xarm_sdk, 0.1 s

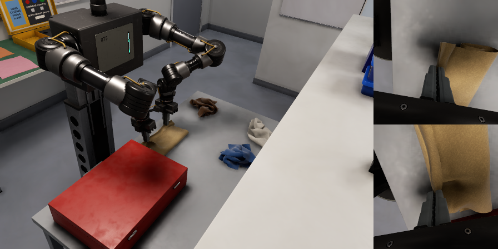R 316 -31 51, 8 10 -99, 100 -1 8, 2. L 312 131 51, 8 -10 -99, 100 -1 8, 2. Base. Camera 1002 -835 941, -40 69 -60, 83 55 7
right.set_servo_cartesian([316.0, -31.2, 51.2, 175.4, -5.8, 89.7])
right.set_gripper_position(17)
left.set_servo_cartesian([311.5, 130.9, 51.3, 175.2, 5.7, 88.8])
left.set_gripper_position(15)
base.move(0.0, 0.0, 0.0)

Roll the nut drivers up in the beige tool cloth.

right.set_servo_cartesian([319.3, -32.3, 36.1, 175.9, -6.3, 89.7])
right.set_gripper_position(0)
left.set_servo_cartesian([314.8, 130.9, 36.1, 175.7, 5.7, 88.8])
left.set_gripper_position(3)
